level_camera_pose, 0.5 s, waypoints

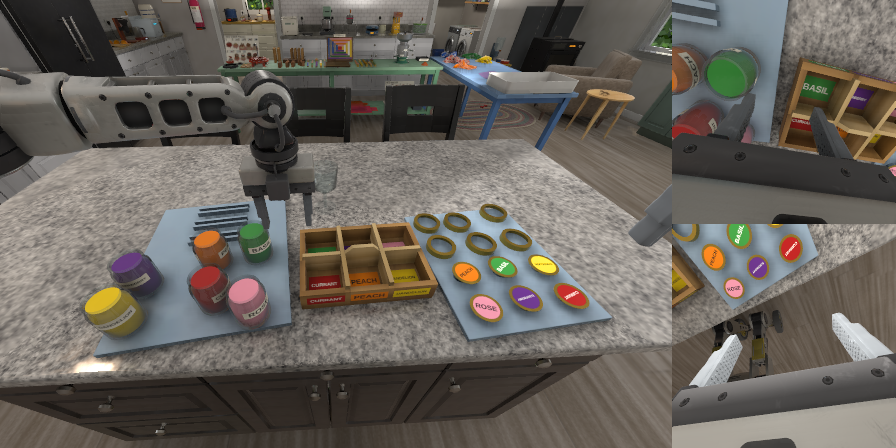R 375 179 179, 0 100 0, 99 0 -16, 110. L -91 312 360, 0 100 1, 99 0 10, 67. Base. Head 9 42. Camera 426, 0 67 75, 100 0 0
R594545295500600500599500484110 L477578340500600501599500510067 B500500500 E500500

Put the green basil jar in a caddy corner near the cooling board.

L460575341500600500599500510067 E501500
